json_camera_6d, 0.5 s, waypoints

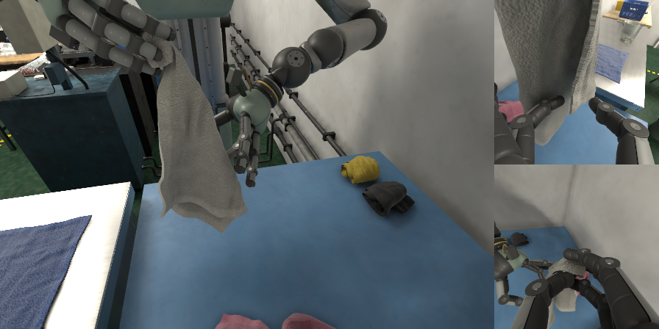R -109 -136 299, 83 56 -2, -23 31 -92, 0, tips 0 -2 143, 23 -8 141, 0 14 149, -23 -10 141. L -72 -24 471, -68 72 -13, -62 -48 62, 34, tips 0 27 145, 23 -102 129, 0 -25 146, -23 -102 130. Base. Camera 1378, -2 -78 -62
{"right": {"position": [-0.109, -0.136, 0.299], "rotation": [0.507, -0.772, -0.384, -0.233, 0.307, -0.923], "gripper": 0.000, "thumb": [0.000, -0.002, 0.143], "index": [0.023, -0.008, 0.141], "middle": [0.000, 0.014, 0.149], "ring": [-0.023, -0.010, 0.141]}, "left": {"position": [-0.072, -0.024, 0.471], "rotation": [-0.385, -0.506, -0.772, -0.619, -0.479, 0.622], "gripper": 0.034, "thumb": [0.000, 0.027, 0.145], "index": [0.023, -0.102, 0.129], "middle": [0.000, -0.025, 0.146], "ring": [-0.023, -0.102, 0.130]}, "base": [0.000, 0.000, 0.000]}

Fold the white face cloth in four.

{"right": {"position": [-0.110, -0.136, 0.299], "rotation": [0.507, -0.772, -0.385, -0.232, 0.307, -0.923], "gripper": 0.000, "thumb": [0.000, 0.016, 0.131], "index": [0.023, -0.009, 0.141], "middle": [0.000, -0.008, 0.140], "ring": [-0.023, -0.011, 0.140]}, "left": {"position": [-0.079, -0.017, 0.469], "rotation": [-0.385, -0.506, -0.772, -0.620, -0.478, 0.622], "gripper": 0.034, "thumb": [0.000, 0.027, 0.145], "index": [0.023, -0.102, 0.129], "middle": [0.000, -0.025, 0.147], "ring": [-0.023, -0.103, 0.129]}, "base": [0.000, 0.000, 0.000]}
